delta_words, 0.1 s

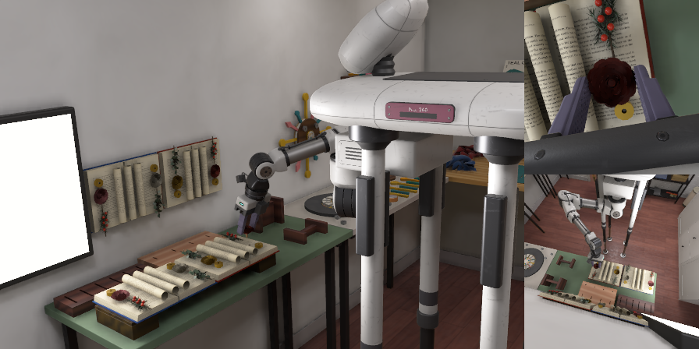R -78 593 1654, -27 94 23, 65 0 76, 46. Base. Camera 723, -1 25 97, 100 5 0

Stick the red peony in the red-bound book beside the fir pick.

R right 7 down 3 near 1 tipaway 0 close 3 B500500500
